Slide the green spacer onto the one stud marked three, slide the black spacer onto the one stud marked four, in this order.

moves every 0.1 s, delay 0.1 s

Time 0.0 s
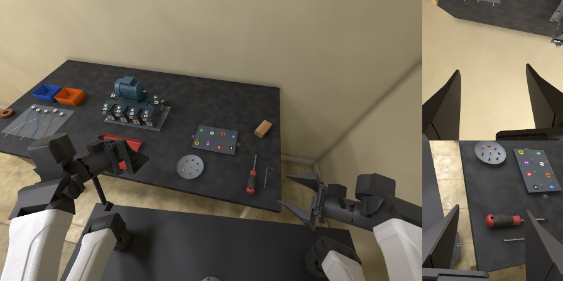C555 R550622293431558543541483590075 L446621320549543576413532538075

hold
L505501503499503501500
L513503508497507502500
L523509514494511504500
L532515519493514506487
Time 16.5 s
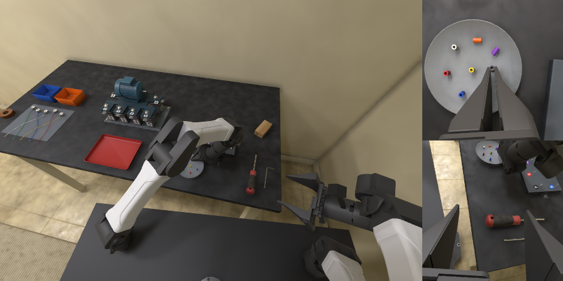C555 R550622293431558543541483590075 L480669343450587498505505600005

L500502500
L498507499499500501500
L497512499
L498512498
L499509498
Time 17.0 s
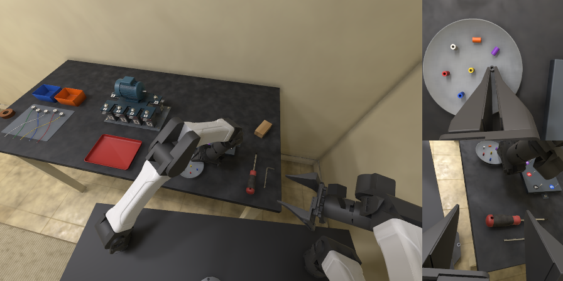C555 R550622293431558543541483590075 L479671343450587498505505600005

hold
L498505500499499500513
hold
L500505499
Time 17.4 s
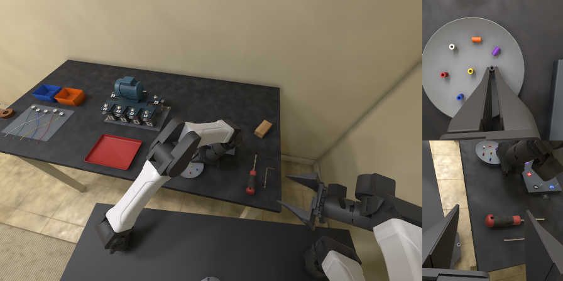C555 R550622293431558543541483590075 L479672343450586498504505600015

L500505499500500500500
L500503500
L499494500502496497500
L500485500505493493500
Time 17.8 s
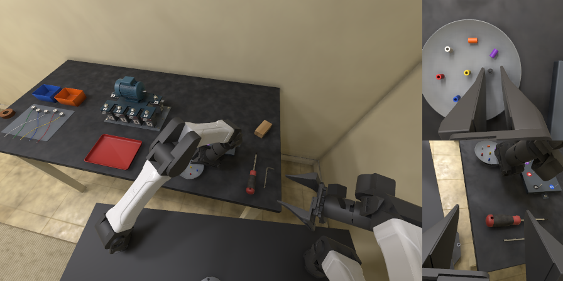C555 R550622293431558543541483590075 L479672343450586498505505600018

L502481500511486486500
L503484501515480480500
L502489501518475476500
L501494501518473474500
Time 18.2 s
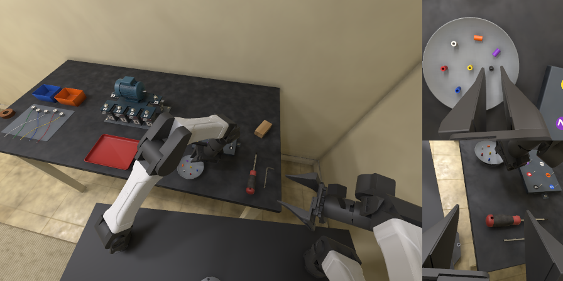C555 R550622293431558543541483590075 L479667342463593501488494599018

L500498500518472472500
L500500500517472471500
L499501499516473470500
L500502500515474470500
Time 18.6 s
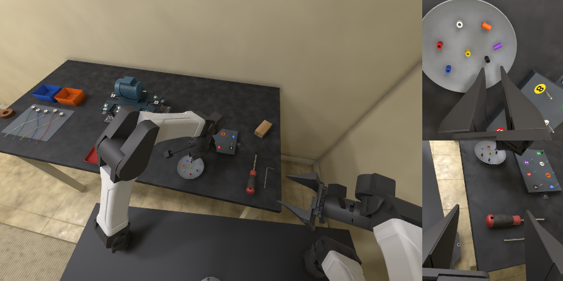C555 R550622293431558543541483590075 L480666343495598517450483585018

L500502500513477472500
L500502501511481475500
L500502501508486480500
L500501500506490485500
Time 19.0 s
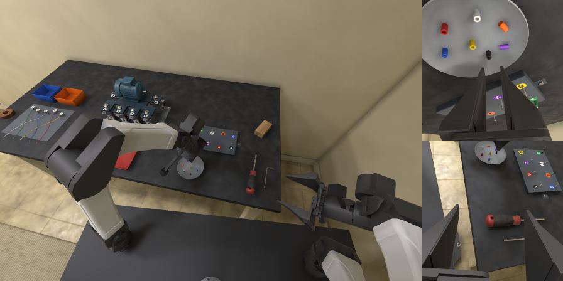C555 R550622293431558543541483590075 L480667343522591536423493563018

L500500500
L500499500502498496500
hold
hold
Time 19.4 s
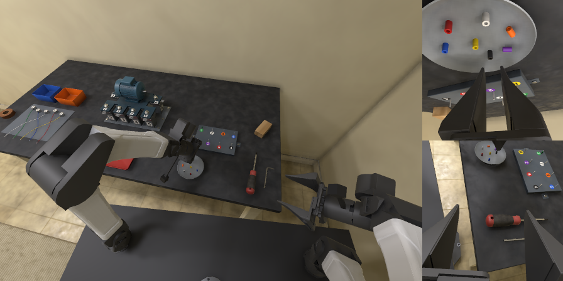C555 R550622293431558543541483590075 L480668344530585543417501556018

L500506498500499501500
L500512496499499501500
L500515496499499501500
L501513497500499501500
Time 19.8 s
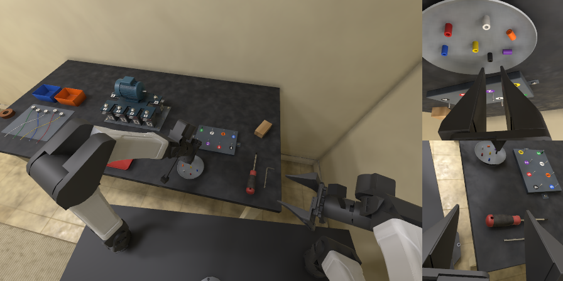C555 R550622293431558543541483590075 L480670343529585544417500555018

L501509498
L500507499
hold
hold
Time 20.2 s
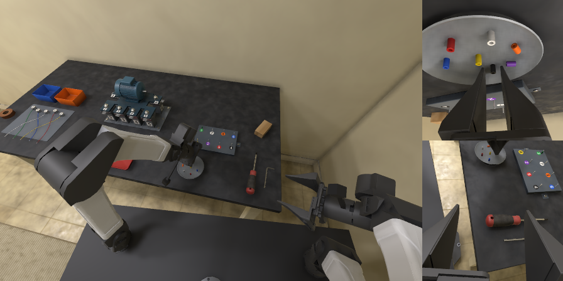C555 R550622293431558543541483590075 L480673343528585544416500555018

hold
L499502499499500500482
hold
L500502498
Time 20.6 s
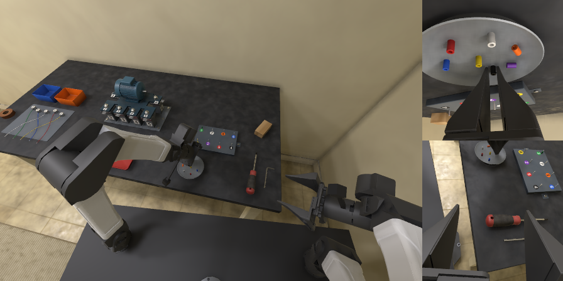C555 R550622293431558543541483590075 L480673343529585544416500555005

L500502498500500501500
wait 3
L501492501500500500500
L504482504501501499500
L514473507501503499500
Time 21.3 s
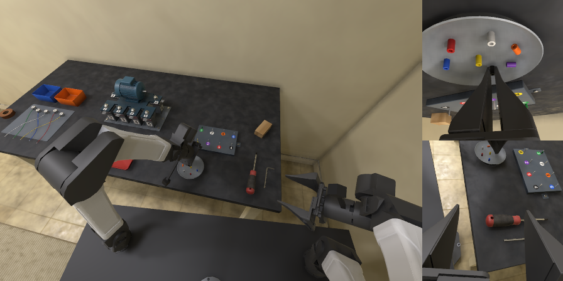C555 R550622293431558543541483590075 L480672343528585544416500555005

L525470510500506500500
L539472516500507500500
L549478520500508499500
L555488522500508500500
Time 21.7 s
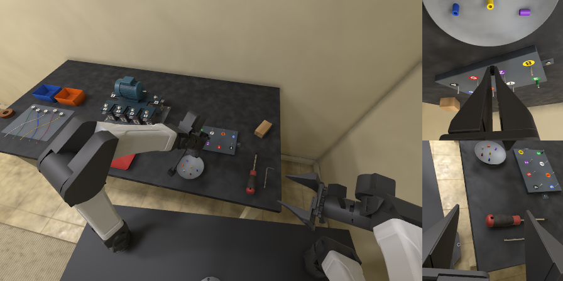C555 R550622293431558543541483590075 L491661348532585542420500560005

L556497522499508500500
L555504522499508501500
L552509522499507501500
L544512520499506500500
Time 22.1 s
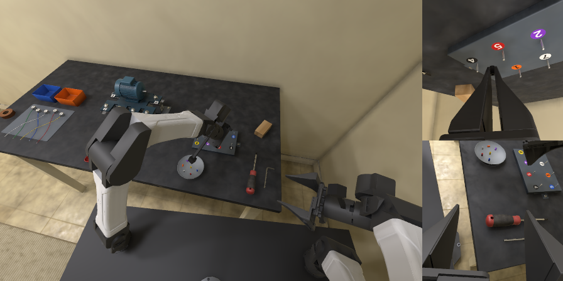C555 R550622293431558543541483590075 L511660357536585539427500568005

L535513517499504500500
L524512512499503500500
L516510507
L508507503
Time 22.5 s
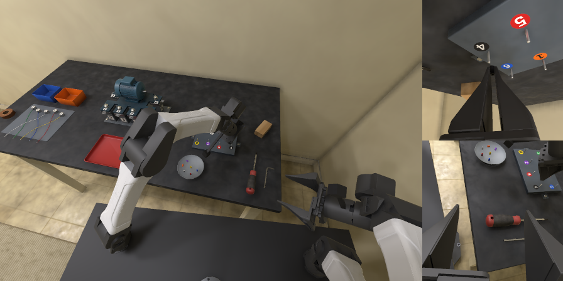C555 R550622293431558543541483590075 L524663363538585537430501571005

hold
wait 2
L502503500
L503504501
L504505500499501499500
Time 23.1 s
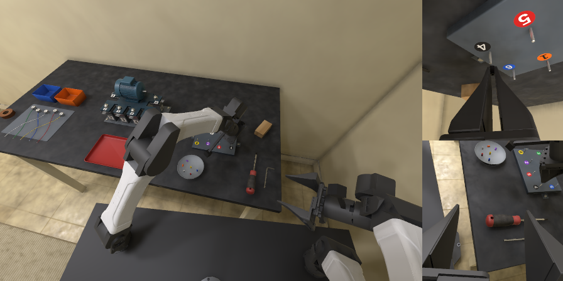C555 R550622292431558543541483590075 L524664364538585537430501571005

L503504500
hold
hold
hold
L500505500500500501508
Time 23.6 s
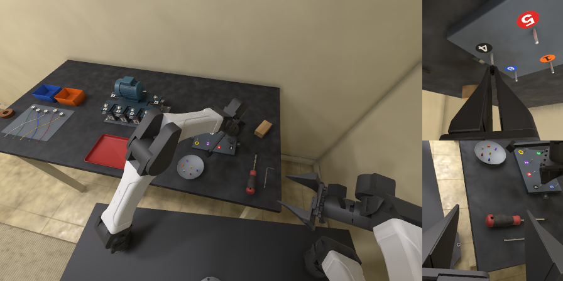C555 R550622293431558543541483590075 L525665364539585536430502571005

L499507499
L498507500
L499507499
L500508497499500501508
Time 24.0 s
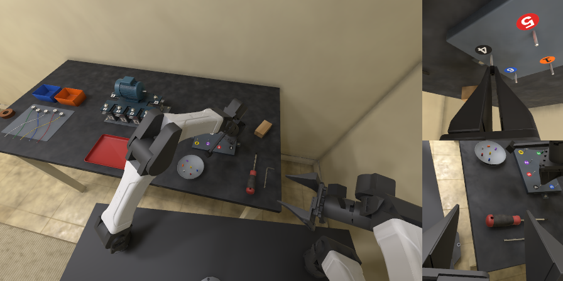C555 R550622293431558543541483590075 L525666365539585537430501571005

L498507499
L499507500499500501500
hold
L498505498
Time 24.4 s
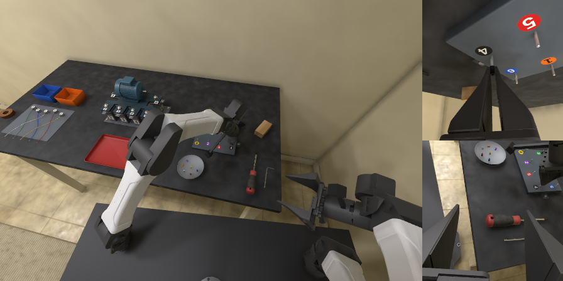C555 R550622293431558543541483590075 L525667364539585537430501571005

L496504497498500502500
L496506494
L495506493497500503500
L493506495
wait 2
L496508494
L496511495498500502500
L496512497
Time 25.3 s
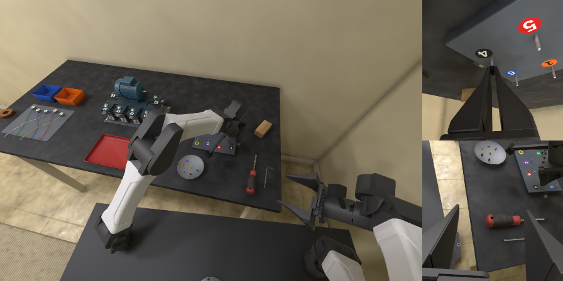C555 R550622293431558543541483590075 L526667364539585536430501571005

L496514497
L497513497
L498511497
L497508498499500501500
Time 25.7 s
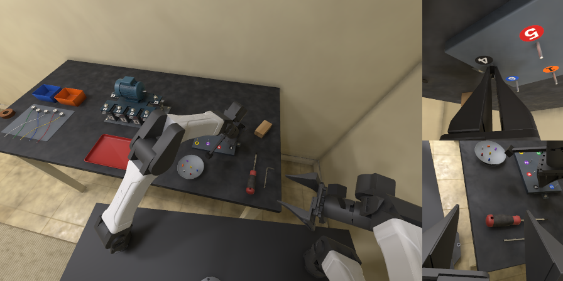C555 R550622293431558543541483590075 L526670364538585536430501571005

hold
hold
L497509498499500502513
hold
L496508499
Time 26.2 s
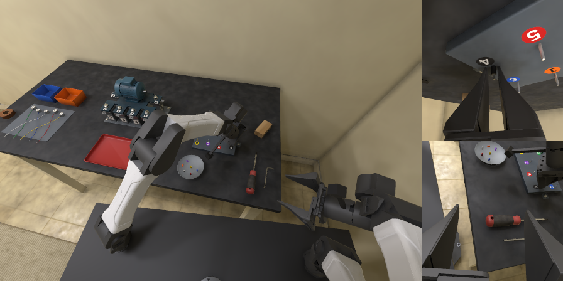C555 R550622293431558543541483590075 L526670364539585536430502572018

hold
L495507499
L494497498
L491485496500499502500
L487471489
L483459483501499500500
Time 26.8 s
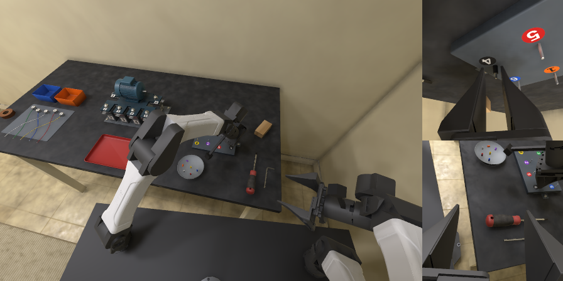C555 R550622293431558543541483590075 L524668362537586536430501571018

L476454474
L468457465
L460464457
L457471455
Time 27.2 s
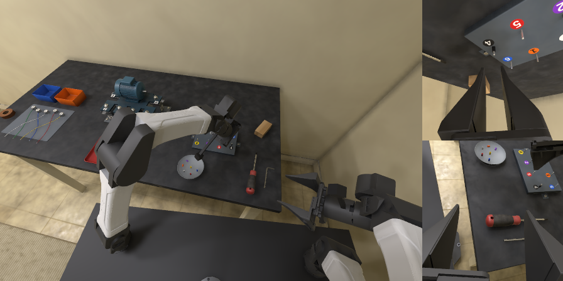C555 R550622293431558543541483590075 L515651352538585537430501571018

L459480457
L465487462
L473492469
L480494478
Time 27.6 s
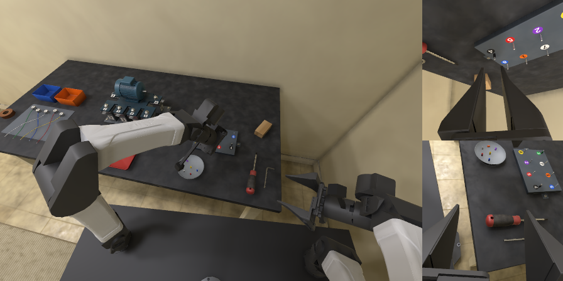C555 R550622292431558543541483590075 L501644338538585537430501571018

L487495487
hold
hold
hold
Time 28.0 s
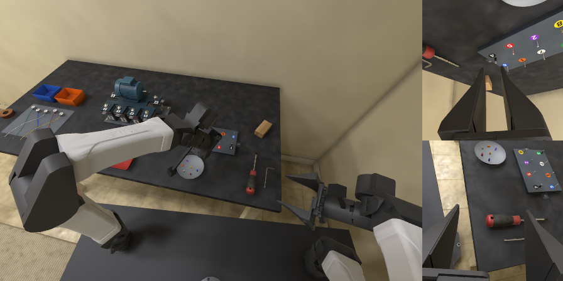C555 R550622293431558543541483590075 L497642334538585537430501571018

hold
hold
hold
hold
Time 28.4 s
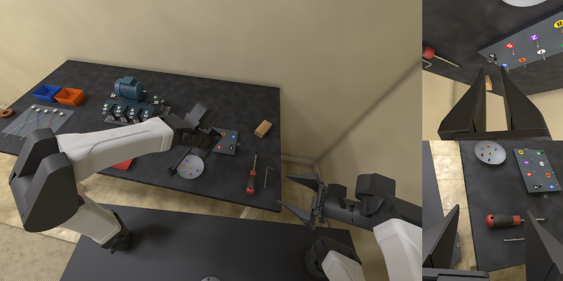C555 R550622293431558543541483590075 L497642334538585537430501571018

hold
hold
hold
hold
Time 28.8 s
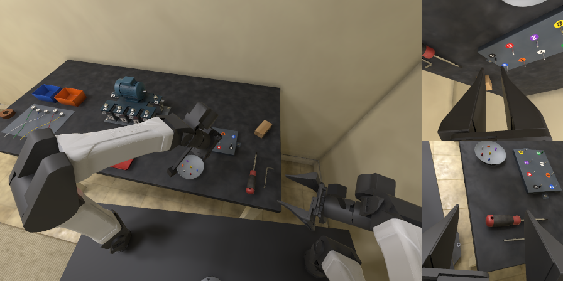C555 R550622293431558543541483590075 L497642334538585537430501571018

done
